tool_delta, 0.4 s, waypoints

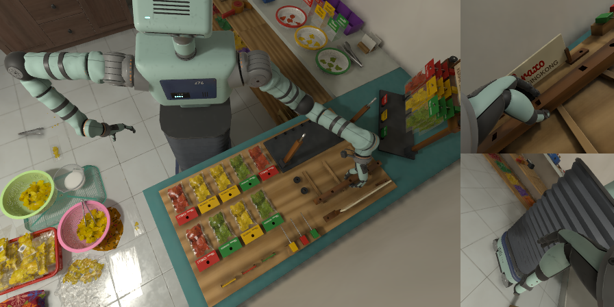R -497 1037 554, 0 100 -1, 82 1 57, 81, tips 13 -10 103, 18 89 104, 3 90 105. L 551 924 289, -18 98 -10, -48 0 88, 20, tips 13 -23 104, 18 -55 105, 3 -56 106. Base. Camera 1749, 4 91 41, 100 -4 0

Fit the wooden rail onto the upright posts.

R500500500 L521498428499499498485t501491498i499506498m500504499 B500500500
